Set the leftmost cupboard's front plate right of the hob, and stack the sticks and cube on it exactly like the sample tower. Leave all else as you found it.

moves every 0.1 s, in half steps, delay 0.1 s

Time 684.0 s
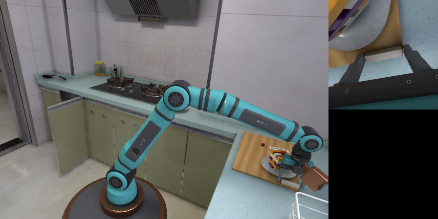C522 R644657423500600500588500452079

hold
R498496498500500500497
hold
R498498500500500500497
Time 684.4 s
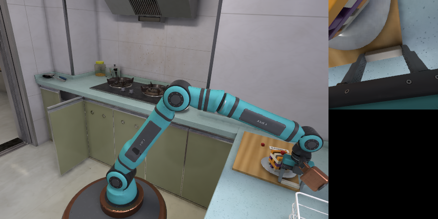C522 R644657423500600500588500452073

hold
R496496499
R498482500
R498466500
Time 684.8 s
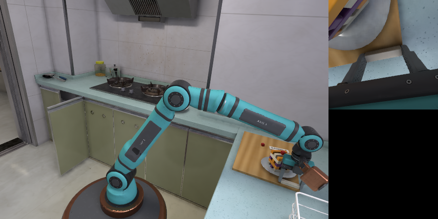C522 R644657423500600500588500452072

R498452500
R498450500
R498462500
hold
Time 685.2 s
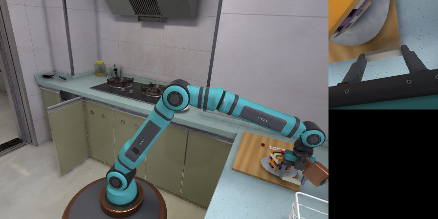C522 R644650423500600500588500452072

hold
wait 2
R488482510
R475464524500498498500
R455434551500496498500
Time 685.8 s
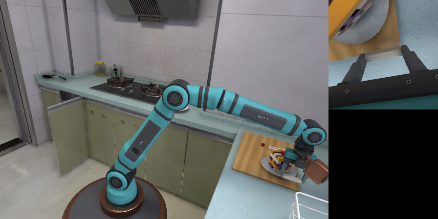C522 R643649424499600500588501452072

R434408574500494498500
R416396595500494500500
R406392609500492500500
R400406621500490500500
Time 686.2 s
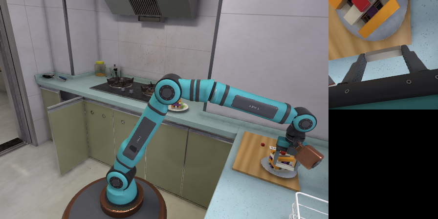C522 R634635435500600500589500454072

R396422628500490500500
R393448636502490500500
R392466640502490500500
R392482644502490502500
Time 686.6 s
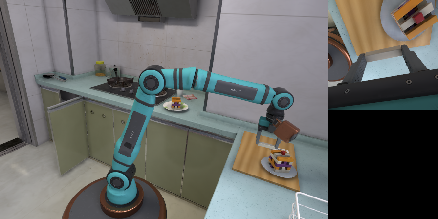C522 R618624456501600500591499459072

R391490645500490502500
R393496650500490502500
R394498652502490500500
R396498654502488500500
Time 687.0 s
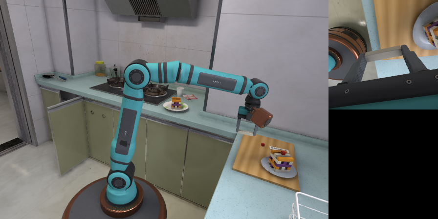C522 R601622479500600499593500464072

R398498657502488500500
R399498659502488500500
R401498659502490500500
R405498660502490500500
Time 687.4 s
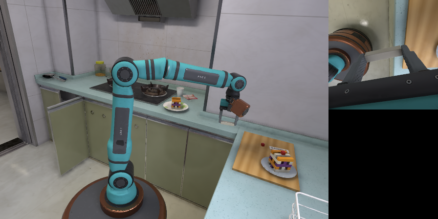C522 R586622504500600499595499470072

R407498660502490500500
R409498663502490500500
R411498663502490500500
R415498664502488502500
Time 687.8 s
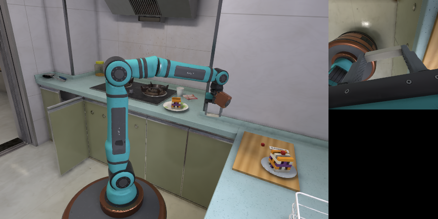C522 R571622530501600499597499475072

R417498664502488502500
R420498667502488502500
R422498669502490500500
R424498669502490500500
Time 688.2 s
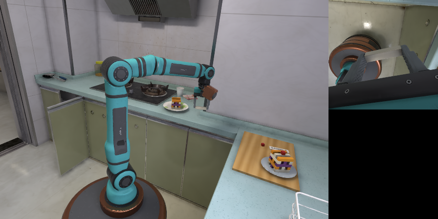C522 R559622555500600499598500481072

R426498670502490500500
R430500670502490500500
R431500673502488500500
R433504673502488500500
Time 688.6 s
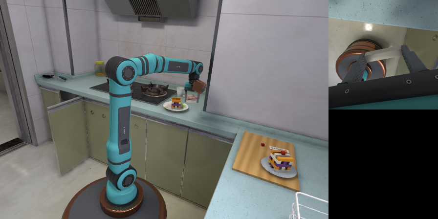C522 R548622582501600499599499486072

R435506673502488500500
R439514674502490502500
R444522671502490502500
R449530662502490502500
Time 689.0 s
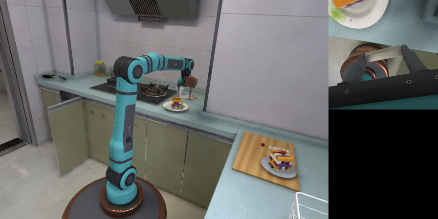C522 R538623609501600499600499492072

R456534647504492501500
R463532621504494501500
R471528594502496500500
R480520566502496500500
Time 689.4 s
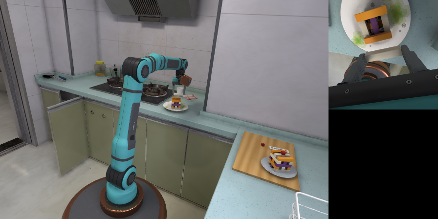C522 R531629632500600500600500497072

R489512541
hold
hold
hold
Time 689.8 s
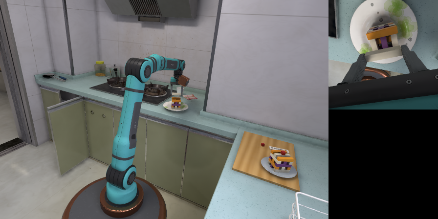C522 R529631638500600500600500498072

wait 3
R500500498
hold
hold
R500498498
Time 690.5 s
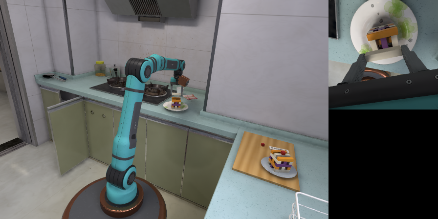C522 R530631639500600500600500498072

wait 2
R500508498
R502520500
R502538500
R502550500
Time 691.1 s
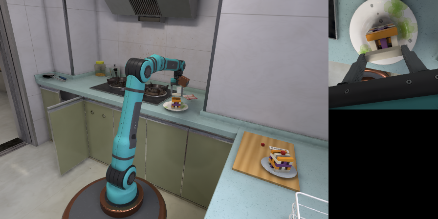C522 R530633639500600500600500498072

R500550498
R500544498
R498530498
R498518500
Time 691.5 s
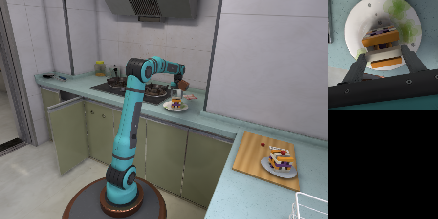C522 R530641639500600500600500498072

R498508498
hold
hold
hold
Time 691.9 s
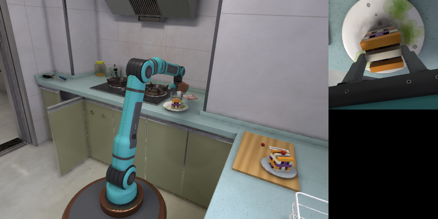C522 R530643639500600500600500498072

R500498500500500500512
hold
hold
R498498498
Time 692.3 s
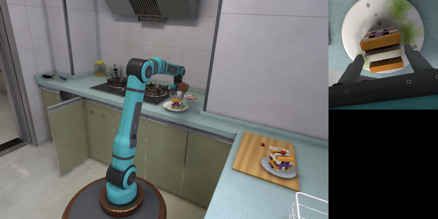C522 R530643639500600500600500498084

R498492498
R498482498
R501464492500498500500
R505446483500496500500
R518440456500488500497
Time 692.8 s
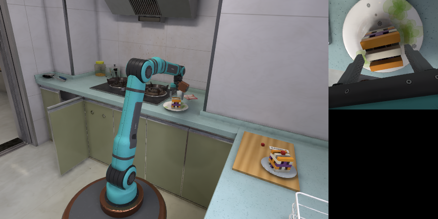C522 R530640638500600500600500499084

R536444423500480500500
R554458388500470500497
R571472360500464500500
R579482347500460500497
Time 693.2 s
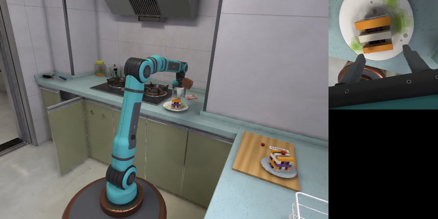C522 R536632626500600500600500510078

R586488344500458498500
R590492345500458498497
R594496348498458498500
R599496351498458498497
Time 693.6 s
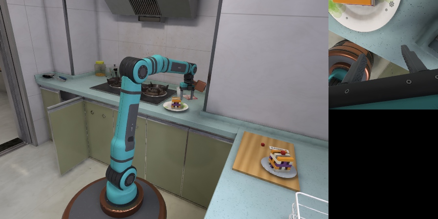C522 R548631605499600501596500530072

R602498355498458498500
R606498356498458498497
R610498359498458498500
R614500361498458498497
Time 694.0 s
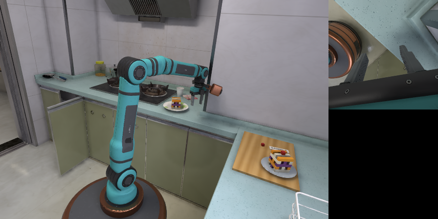C522 R566631579500600501585500553066

R617498364498460498500
R619498366500460498497
R620498369500460498500
R624498371500458498497
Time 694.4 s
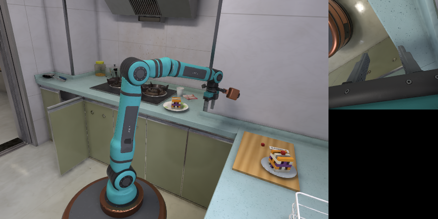C522 R582631561500600500572500569060

R628498374498458498500
R631500377498458498497
R633500379498458500500
R636506382498458500497
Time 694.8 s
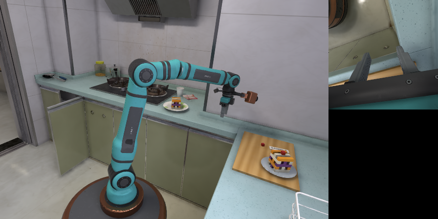C522 R604631538500600501552499585054

R638512384498458500500
R639524388498458498497
R637536392500458498500
R627546400500462498497
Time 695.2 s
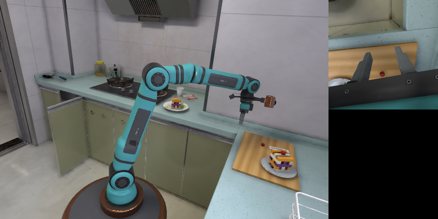C522 R623632522499600500534500594048

R615552412500466498500
R596548427498472498497
R577540444498478498500
R554530461498484498497
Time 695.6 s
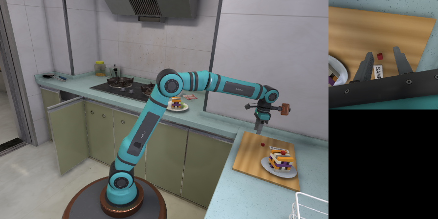C522 R644641506499600500513500599042

R535520476500490500500
R519510487500494500497
hold
R501500496500500498497
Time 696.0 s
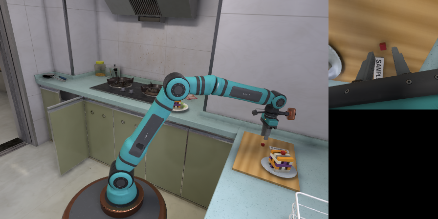C522 R650645502499600500507500600036

R498496498500500498500
R496496497500500498497
R498496500500500500500
R498500500500500500497
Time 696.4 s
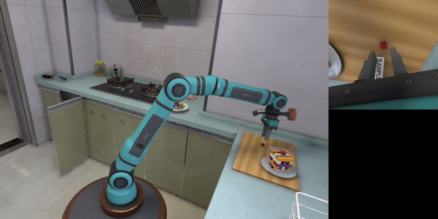C522 R650645502500600500507500600030

R500512500500506500500
R500528500500510500500
R500548498500512500500
R500558500
